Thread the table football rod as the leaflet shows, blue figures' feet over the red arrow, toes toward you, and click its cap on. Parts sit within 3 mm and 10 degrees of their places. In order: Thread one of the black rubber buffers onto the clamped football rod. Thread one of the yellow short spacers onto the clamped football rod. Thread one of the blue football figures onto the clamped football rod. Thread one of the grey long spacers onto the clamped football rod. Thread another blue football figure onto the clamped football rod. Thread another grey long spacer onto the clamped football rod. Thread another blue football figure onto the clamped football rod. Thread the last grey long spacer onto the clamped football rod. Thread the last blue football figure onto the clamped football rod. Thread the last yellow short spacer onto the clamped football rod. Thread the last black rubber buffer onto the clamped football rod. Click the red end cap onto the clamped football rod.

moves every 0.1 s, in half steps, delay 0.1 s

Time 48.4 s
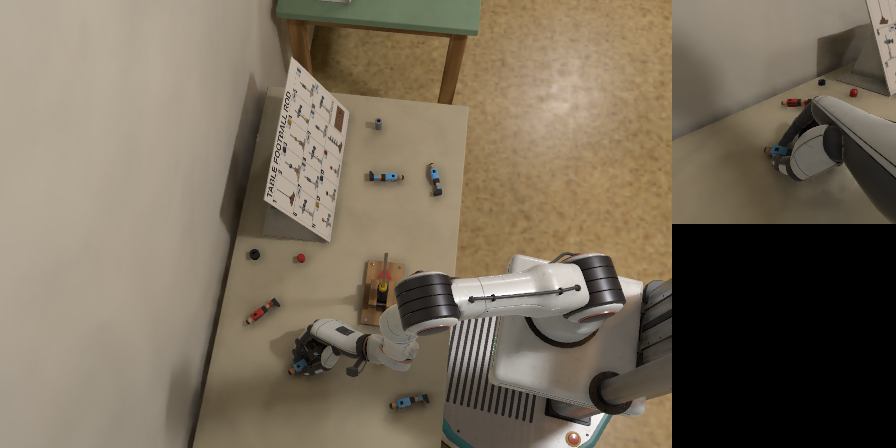C569 R460935320443572460442500582004t521548677i522585678m509561605r486557593l470555584e526790323

Rt501506498i501494498m500500499r500500499l500500499
Rt501512496i502488496m500500496r500500496l500500497
R503496501t502517494i503483494m500499495l501500496
R503482501m500500495r500500496l501501496
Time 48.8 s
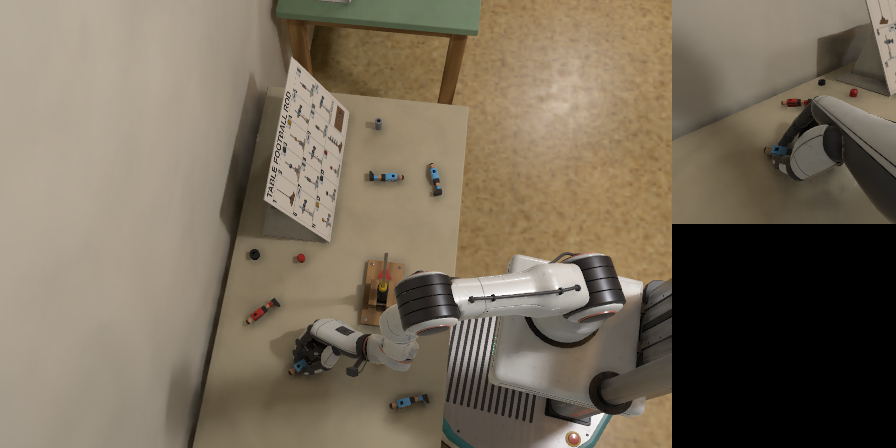C569 R460935320443572460442500582001t521550676i522584678m509562602r486557590l470555582e527790323

R501462502500498500500t502516495i503483494m500500495r500500496l501501496
R501440502500490500500m500500495r500500496
R501422502500482500500m500500496r500501496l500501497
R494402502500476500500m500500496r500501496l500501497
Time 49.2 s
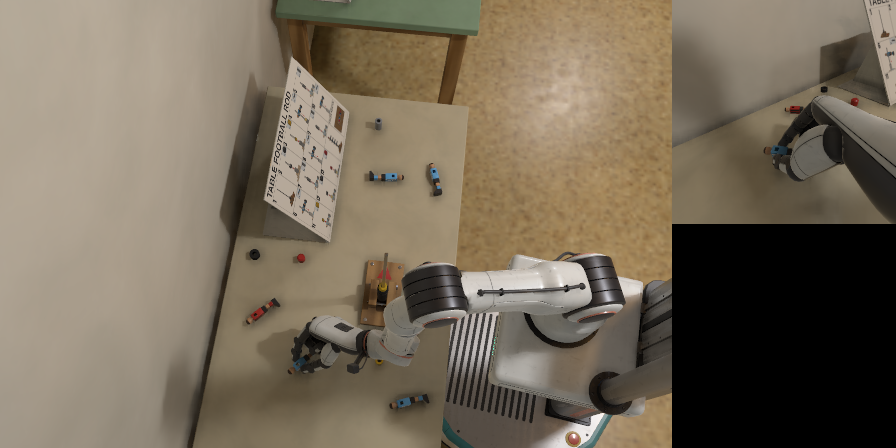C569 R460924320446572457437499577001t521550676i523583678m509562596r486557586l470557577e531779327

R487384499500474500500m500500496r500501496l500501497
R487374502497476499500
R490370510497476499500m500501496r499501497l500501497
R498372518500476500500
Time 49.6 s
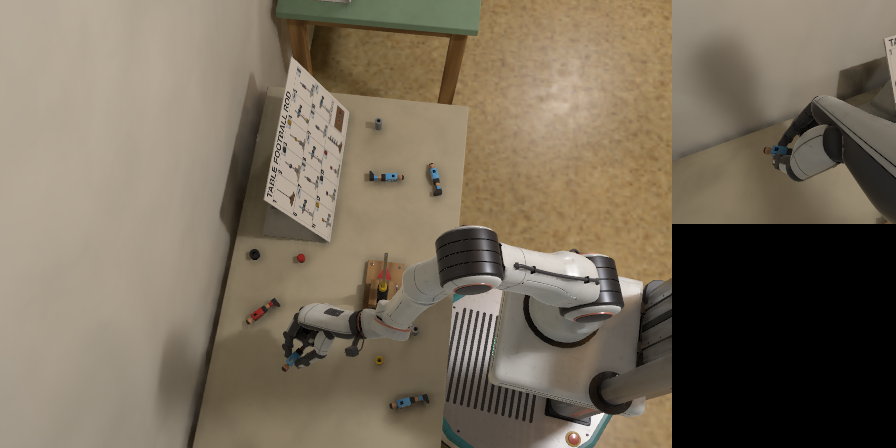C569 R457898320455572447424500565001t521550676i523583678m510562592r486558582l470558574e547757336

R505374525500478500500
R513384530500480500500m500501498r500502499l500501499
R520400532500480500500
R528412537497482499500
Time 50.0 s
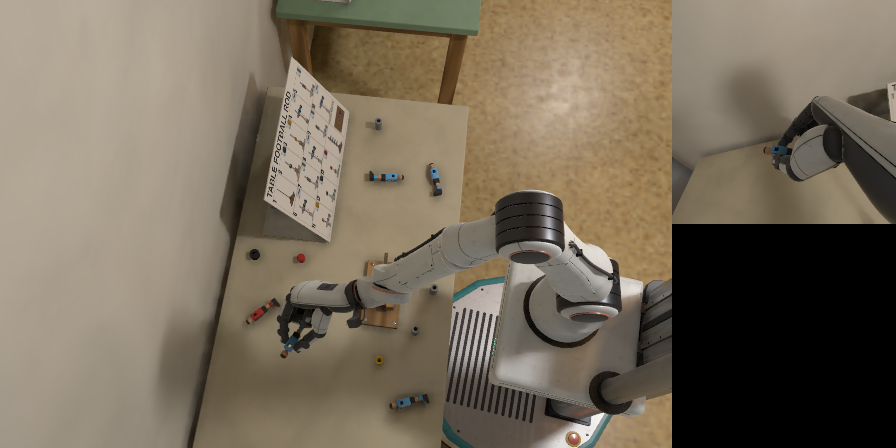C569 R460873325463572442415499553002t521550676i523583678m510564589r486560580l469559572e568743343

R531420542497484499500r499502499
R538426544499484498500
R546430549500484500500
R556432556500484500500
